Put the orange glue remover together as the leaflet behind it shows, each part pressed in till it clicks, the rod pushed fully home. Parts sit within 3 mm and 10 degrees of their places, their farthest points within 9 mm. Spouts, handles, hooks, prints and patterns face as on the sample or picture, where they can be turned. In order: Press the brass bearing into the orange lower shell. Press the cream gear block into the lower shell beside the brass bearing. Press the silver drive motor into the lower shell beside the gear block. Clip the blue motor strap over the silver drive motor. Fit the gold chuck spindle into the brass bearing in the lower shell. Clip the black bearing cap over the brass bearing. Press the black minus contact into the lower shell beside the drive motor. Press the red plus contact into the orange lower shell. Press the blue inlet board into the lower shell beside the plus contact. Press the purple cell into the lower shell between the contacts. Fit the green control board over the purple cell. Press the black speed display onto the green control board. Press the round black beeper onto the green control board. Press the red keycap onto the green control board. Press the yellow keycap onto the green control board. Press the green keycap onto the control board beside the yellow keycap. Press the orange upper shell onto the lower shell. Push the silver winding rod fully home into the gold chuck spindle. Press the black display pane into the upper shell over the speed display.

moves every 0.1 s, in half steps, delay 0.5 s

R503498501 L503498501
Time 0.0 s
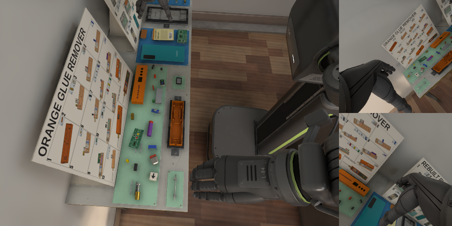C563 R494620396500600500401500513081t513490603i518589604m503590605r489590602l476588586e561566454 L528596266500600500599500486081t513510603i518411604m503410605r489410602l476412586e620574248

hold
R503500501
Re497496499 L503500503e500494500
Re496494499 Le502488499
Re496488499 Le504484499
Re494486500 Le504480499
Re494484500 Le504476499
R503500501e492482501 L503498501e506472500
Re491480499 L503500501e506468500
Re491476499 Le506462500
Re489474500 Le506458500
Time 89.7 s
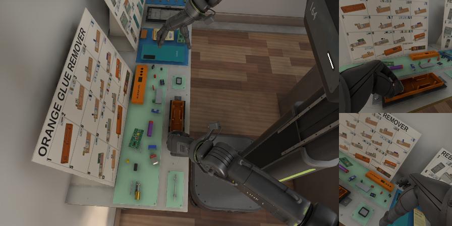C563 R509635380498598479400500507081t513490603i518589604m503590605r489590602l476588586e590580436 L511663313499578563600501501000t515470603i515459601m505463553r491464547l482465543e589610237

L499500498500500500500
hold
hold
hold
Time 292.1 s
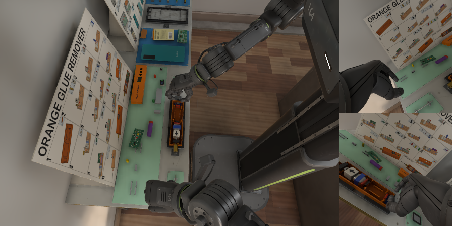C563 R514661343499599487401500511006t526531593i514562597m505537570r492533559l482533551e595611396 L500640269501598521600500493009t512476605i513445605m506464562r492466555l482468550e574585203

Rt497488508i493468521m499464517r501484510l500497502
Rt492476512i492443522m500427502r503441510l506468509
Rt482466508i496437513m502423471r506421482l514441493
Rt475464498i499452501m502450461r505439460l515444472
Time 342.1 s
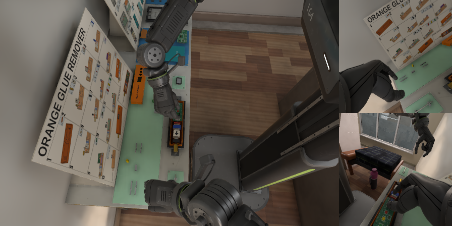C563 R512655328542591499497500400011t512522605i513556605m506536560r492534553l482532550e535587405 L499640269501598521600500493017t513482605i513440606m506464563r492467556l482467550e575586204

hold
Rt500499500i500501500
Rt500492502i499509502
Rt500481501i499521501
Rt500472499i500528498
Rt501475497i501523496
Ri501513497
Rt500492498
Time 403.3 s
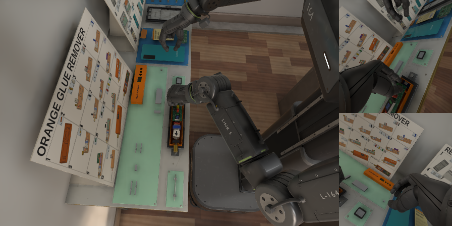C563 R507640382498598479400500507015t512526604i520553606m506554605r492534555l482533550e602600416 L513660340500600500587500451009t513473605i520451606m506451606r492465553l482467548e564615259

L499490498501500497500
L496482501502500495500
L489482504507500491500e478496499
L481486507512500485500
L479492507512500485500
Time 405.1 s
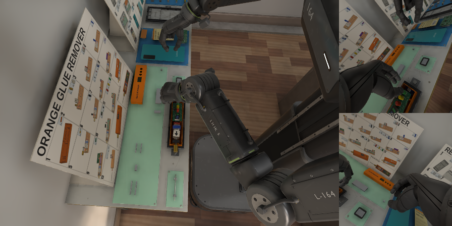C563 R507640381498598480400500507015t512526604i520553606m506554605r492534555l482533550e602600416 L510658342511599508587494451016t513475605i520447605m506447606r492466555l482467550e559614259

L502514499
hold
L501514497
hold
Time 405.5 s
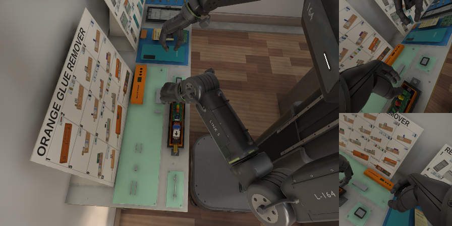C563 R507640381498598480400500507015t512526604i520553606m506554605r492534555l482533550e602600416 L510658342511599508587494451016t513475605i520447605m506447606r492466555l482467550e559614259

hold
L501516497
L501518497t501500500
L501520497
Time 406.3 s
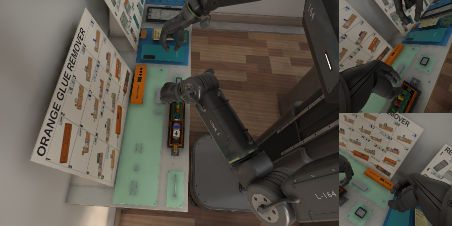C563 R508639381498598480400500507015t512526604i520553606m506554605r492534555l482533550e602600416 L510658342511599508587494451015t512474604i520447605m506447606r492466555l482467550e559614259

hold
hold
R496502499t500494500i500505500m500505500 L501520497
R490506495t500489500i500511500m500511500 L501518497
R473516484505500502500t500484500i500516500m500515500 L501512497t501500501
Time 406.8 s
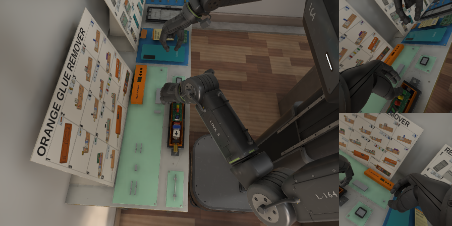C563 R508639381498598480400500507015t512526604i520553606m506554605r492534555l482533550e602600416 L510659342511599508587494451015t512474604i520447605m506447606r492466555l482467550e559614259

R454530472509500507500m499512500 L501502496
R430548457517500511500 L500486487501498502500
R412562442520500514500 L498470471501494502500t501500501
R400572431523500517500m500501500 L495458443503490501500
R398572426524502519500 L491454412504486501500
R408566430523502517500 L488460386505482502500t499500499
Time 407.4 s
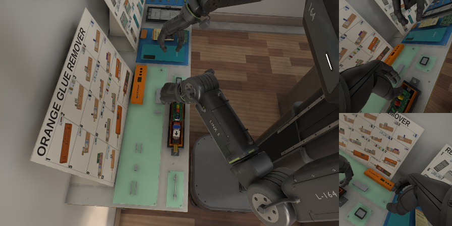C563 R507640381498598480400499507035t512516605i520563606m506563605r492534555l482533550e601601415 L510659342511599508587494451015t512474604i520447605m506447606r492466555l482467550e559614259

R424554440520502514500 L486466369505478502500e527478395
R448538459514500510500 L483468360505476502500e529470388
R468522475 L484470357506476500500e530462386
L483470355504476501500e531456389
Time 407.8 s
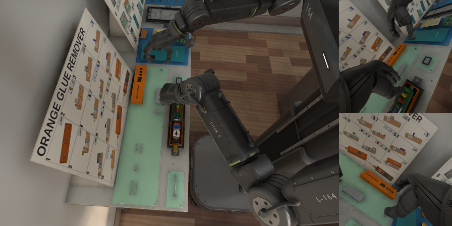C563 R494649374492599489401493507049t512509604i520570606m505570605r492534555l482533550e592609404 L509655339510599508588494453015t513474605i520447605m506447606r492466555l482467550e560614257

L484472357504476501500e532448391
R500500500501500502500 L484472357505474502500
L482472358505474502500
L482470358505476502500
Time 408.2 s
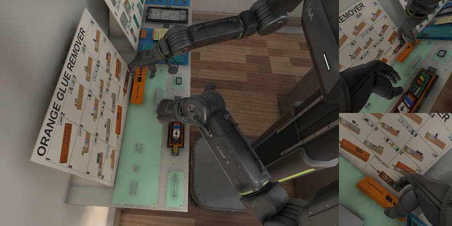C563 R480659365484599500402484507049t512509604i520570606m505570605r492534555l482533550e581614389 L506649318508599513593497464015t513474604i520447605m506447606r492466555l482467550e565610237

L484472364505478502500
L486474380503480503500
L490478404503484503500
L492484435501488502500
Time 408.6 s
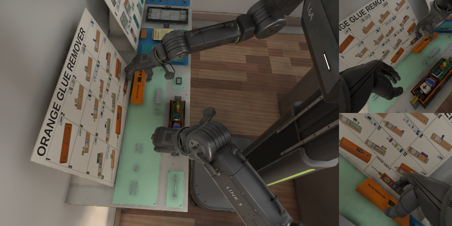C563 R479660364483599501402483506049t512509604i520570606m505570605r492534555l482533550e580614388 L504645298506598516597498475015t513474604i520447605m506447606r492466555l482467550e569604224

L496492463
L498496484500496500500
hold
hold
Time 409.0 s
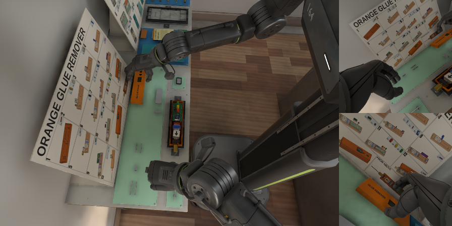C563 R479660364483598501402483506049t512509604i520570606m505570605r492534555l482533550e580614388 L501641277503598520599499488015t513474604i520447605m506447606r492466555l482467550e574593210

hold
hold
hold
hold
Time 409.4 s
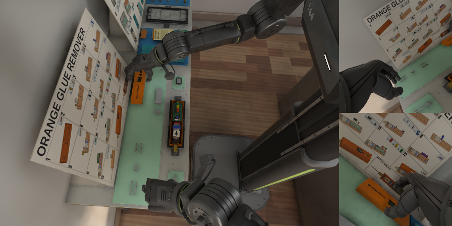C563 R479660364483598501402483506049t512509604i520570606m505570605r492534555l482533550e580614388 L499640269501598521600500493015t513474604i520447605m506447606r492466555l482467550e576587205

R503500503 L503500503
hold
hold
L503498503
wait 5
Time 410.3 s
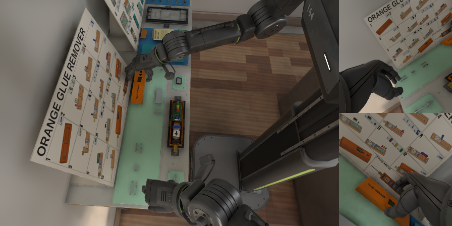C563 R479660364483598501402483506049t512509604i520570606m505570605r492534555l482533550e580614388 L500640269501598521600500493015t513474604i520447605m506447606r492466555l482467550e576587205

hold
R501504502
R501510502501500502500
R501520504
R503530503499500504500
R503532503
R504528501500500500500
R509516501500500494500
R513506500498500488500
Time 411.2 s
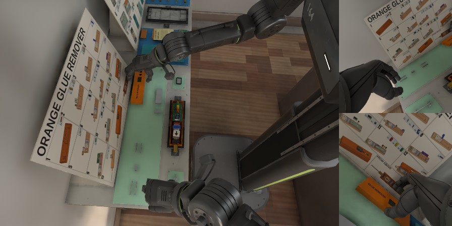C563 R479661364482598501402482506049t512509604i520570606m505570605r492534555l482533550e580615388 L500639269501598521600500493015t513474604i520447605m506447606r492466555l482467550e576587205

R517498500498500484500
R519494500499500479500
R515494501498500477500e483494517
R511494500499500479500e477494514
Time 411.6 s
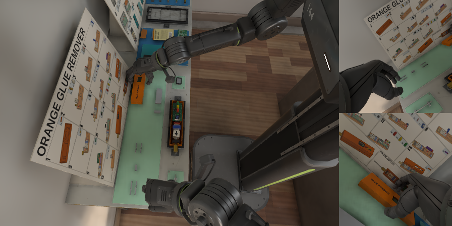C563 R479665364481598501402481506049t512509604i520570606m505570605r492534555l482533550e581615387 L500639269501598521600500493015t513474604i520447605m506447606r492466555l482467550e576587205

R504494501498500484500
R502494499498500488500
R500496500
hold
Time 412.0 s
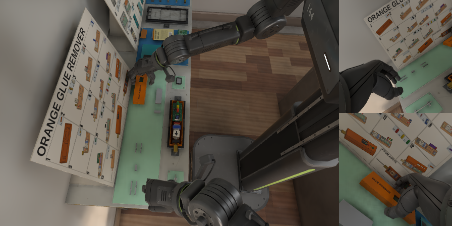C563 R481665364490599501401490507049t512509604i520570606m505570605r492534555l482533550e580614388 L500639269501598521600500493015t513474604i520447605m506447606r492466555l482467550e576587205

hold
hold
hold
hold
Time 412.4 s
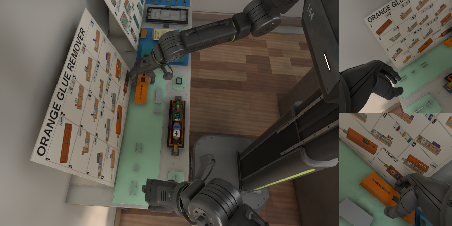C563 R482665364499600500400499507049t512509604i520570606m505570605r492534555l482533550e577614390 L500640269501598521600500493015t513474604i520447605m506447606r492466555l482467550e576587205

hold
hold
R500500500
R496506501502498499500
R494510500
R496510499
R498508501
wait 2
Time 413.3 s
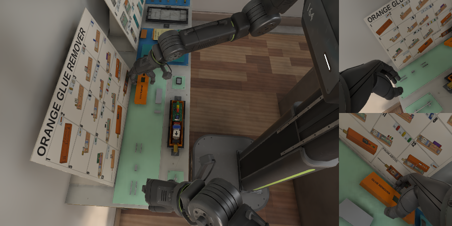C563 R482665364500600500400500507049t512509604i520570606m505570605r492534555l482533550e576614390 L500639269501598521600500493015t513474604i520447605m506447606r492466555l482467550e576587205

hold
Rt500503500i500498500m500497500
Rt500505500i500496500m500495500
Rt500505500m500495500
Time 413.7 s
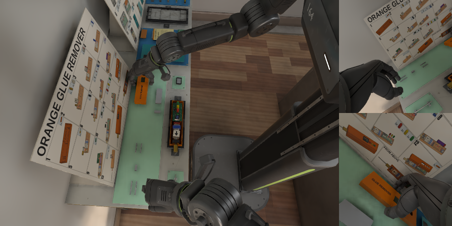C563 R481666364500600500400500506049t512509604i520570606m505570605r492534555l482533550e575614389 L500640269501598521600500493015t513474604i520447605m506447606r492466555l482467550e576587205

Rt500505500i500495500m500495500
Rt500504500i500495500m500495500
Rt500499500i500494500m500499500
Rt500502500i500498500m500499500
Rt501509499i500497499m500497499r500500499l500500499
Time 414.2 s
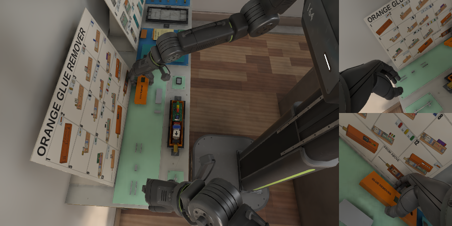C563 R481667364500600500400500506043t512512604i520568606m505567605r492534555l482533550e575614389 L500640269501598521600500493015t513474604i520447605m506447606r492466555l482467550e576587205

Rt501516497i499495498m500494498r500500497l501500498
Rt501516497i499494499m500493498
Rt501516497i499492499m500492498l501501498
Rr500500498l501500498
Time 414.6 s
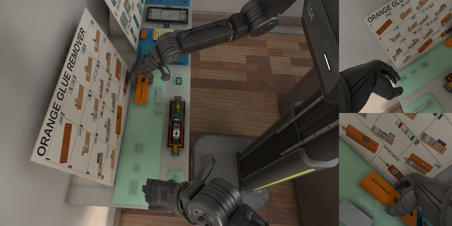C563 R481666364500600500400500506039t512512605i520563606m505564606r492534555l482533550e575614389 L500639269501598521600500493015t513474604i520447605m506447606r492466555l482467550e576587205

Rr500500498l500500498
Rr500500498l500500498
hold
Rr500500498l500500498
hold
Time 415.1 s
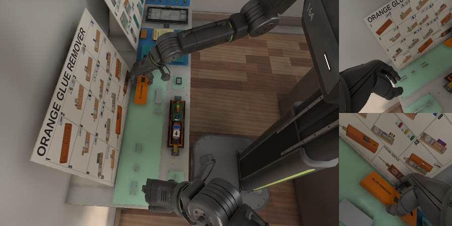C563 R481667364500600500400500506036t513515604i520564605m505564605r492534552l483533547e575614389 L500639269501598521600500493015t513474604i520447605m506447606r492466555l482467550e576587205

hold
Rr500501499l500501499
R502496499
R502490499
R502480499r499501499l500501499
R503464501
R504450499
R511442490
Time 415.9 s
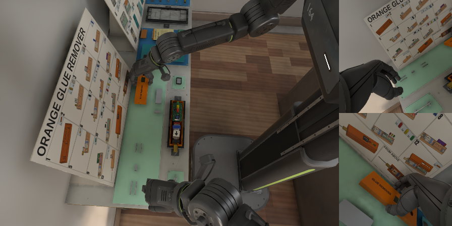C563 R481667364500600500400500506036t513515604i520564605m505564605r492534549l482534544e575614389 L500639269501598521600500493015t513474604i520447605m506447606r492466555l482467550e576587205

R521442476r500501499
R539454453
R556468430
R572482409
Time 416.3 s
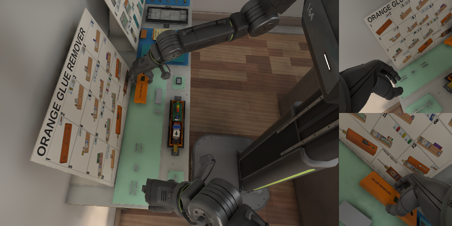C563 R481662364500600500400500506036t513515604i520564605m505564605r491535548l482535543e575613390 L500640269501598521600500493015t513474604i520447605m506447606r492466555l482467550e576587205

R583490397e544512461
R587496391e539508467
R589498391e541506465
R586500394e543506453
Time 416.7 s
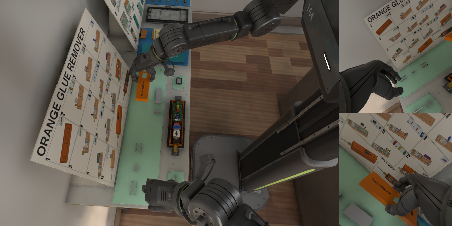C563 R486655358500600501400500506036t513515604i520564605m505564605r491536547l482535542e578614388 L500640269501598521600500493015t513474604i520447605m506447606r492466555l482467550e576587205

R583502397e545504446
R571504414
R555504432
R536506458
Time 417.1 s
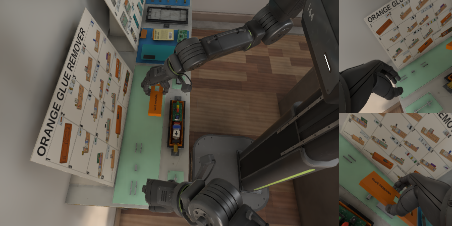C563 R496654344500600501400500506036t513515604i520564605m505564605r491536547l482535542e583616383 L500640269501598521600500493015t513474604i520447605m506447606r492466555l482467550e576587205

R521504476
hold
hold
R503500501
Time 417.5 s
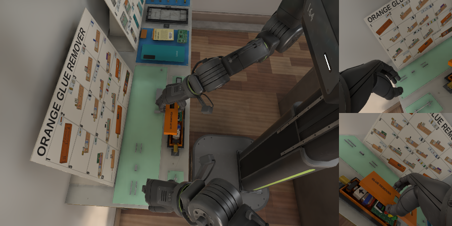C563 R508654328500600501400500506036t513515604i520564605m505564605r491536547l482535542e590616376 L500640269501598521600500493015t513474604i520447605m506447606r492466555l482467550e576587205

R501500502500502500500
hold
hold
hold
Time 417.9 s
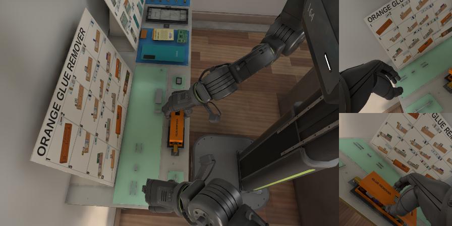C563 R512655324500600501400500506036t513515604i520564605m505564605r491536547l482535542e592616373 L500640269501598521600500493015t513474604i520447605m506447606r492466555l482467550e576587205

hold
hold
R503502501
R503508501498498501500
R505518502
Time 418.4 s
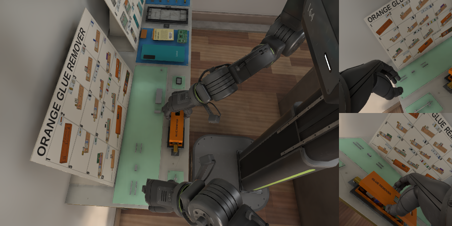C563 R512655324500600501400500507036t513515604i520564605m505564605r491536547l482535542e592616372 L500640269501598521600500493015t513474604i520447605m506447606r492466555l482467550e576587205

R505528502498496501500
R503530503
R503526503
R501518504
R501512502500502500500
hold
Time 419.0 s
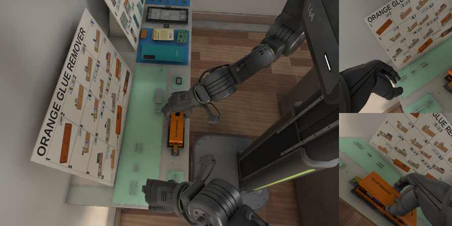C563 R512657324500600500400500506036t513515604i520564605m505564605r491536547l482535542e593616373 L500640269501598521600500493015t513474604i520447605m506447606r492466555l482467550e576587205

hold
hold
hold
hold
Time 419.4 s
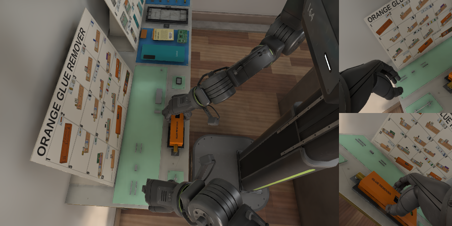C563 R512660324500600500400500505036t513515604i520564605m505564605r491536547l482535542e593616373 L500640269501598521600500493015t513474604i520447605m506447606r492466555l482467550e576587205

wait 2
R503502501t502526493i499487497m499487496r500500501l500500501
Rt504538485i498480494m499481493
R503506501t504540483i498479494m499480492
R503508503i498479494m500479492r500501499
R501510504500502500500
R501510504l500500499
hold
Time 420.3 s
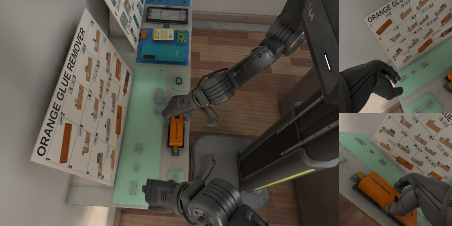C563 R512661324500600500400500506036t512515604i520563605m505563605r491536547l482535543e593616373 L500640269501598521600500493015t513474604i520447605m506447606r492466555l482467550e576587205

hold
hold
R501510504
R501512504
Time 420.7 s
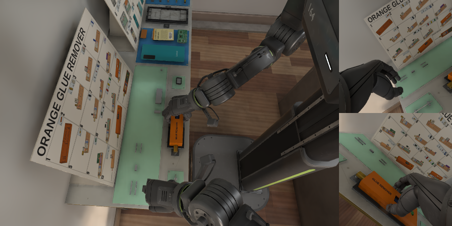C563 R512662324500600500400500506035t512516604i519563605m505563605r492536547l482535543e593616373 L500639269501598521600500493015t513474604i520447605m506447606r492466555l482467550e576587205

R501516504
R501520504
hold
R503520503
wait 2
R501508502
R501500502
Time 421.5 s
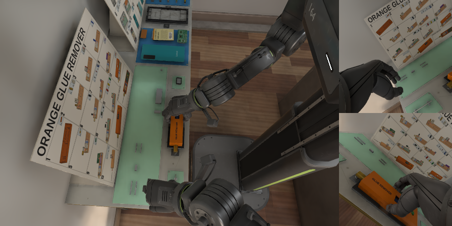C563 R512662324499600500400499507035t512516604i519563605m505563605r492537547l481535542e593616372 L500639269501598521600500493015t513474604i520447605m506447606r492466555l482467550e576587205

R501498502
hold
hold
hold
hold
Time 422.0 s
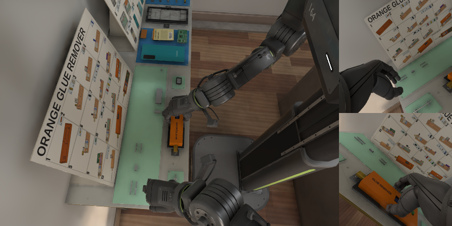C563 R512662324500600500400500507035t512516604i519563605m505563605r492537547l481535542e593616372 L500639269501598521600500493015t513474604i520447605m506447606r492466555l482467550e576587205

Rt502522495i499489498m500489497
Rt500499500i500499500m500499500
Ri500501500m500501500
Rt500499500i500502500m500502500
Rt500499500i500502500m500502500
R503500503t500499500i500503500m500502500
Rt501495500i500505500m500505500r500499503l500499503
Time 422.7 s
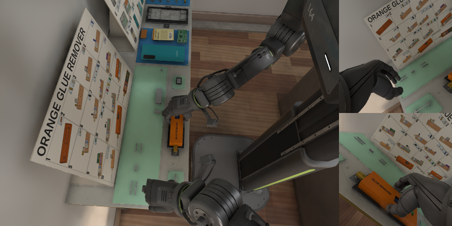C563 R512662324500600500400500507036t512515604i519563605m505563605r492537547l481535542e593616372 L500639269501598521600500493015t513474604i520447605m506447606r492466555l482467550e576587205

Rt501497500i500503500m500504500
Ri500501500m500501500r500498505l501499505
Rt500501500r500500503l501499503
Rr500499505
Rr500499503l500500501
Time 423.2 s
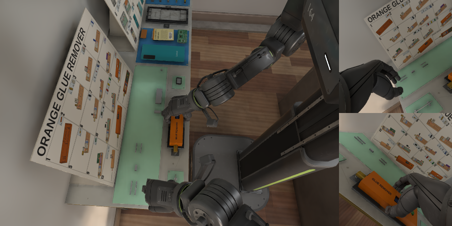C563 R512662324500600500400500507044t512511604i519567605m505567605r492536547l481535543e593616372 L500639269501598521600500493015t513474604i520447605m506447606r492466555l482467550e576587205

Rr500499503l500500501
Rl500500501
Rl500500501
Rl500500501
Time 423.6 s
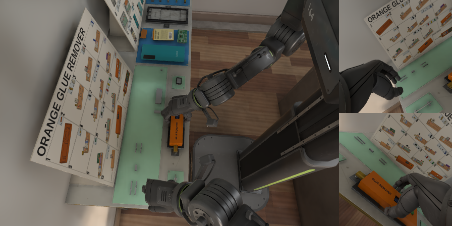C563 R512662324500600500400500507046t512510604i519569605m505568605r492535552l482533547e593616372 L500639269501598521600500493015t513474604i520447605m506447606r492466555l482467550e576587205

hold
Rl501500501 Lt500501501i500498501m500501499
Lt500509502i500489502m499507495
Lt500521502i498477502m499516480
Lt500530500i495470499m499514468
Lt500528497i495475496m501507467
Li495486496m501502480
Li497495498
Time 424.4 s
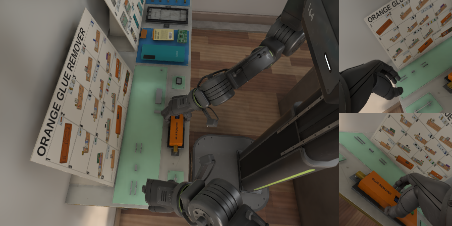C563 R512662324500600500400500507046t512510604i519569605m505568605r492534555l482533549e593616372 L500639269501598521600500493015t512475604i520447605m506447605r492466555l482467550e576587205

Lm500501495
hold
L503500501t500495501i499506500
L503502501t501491500i500512493
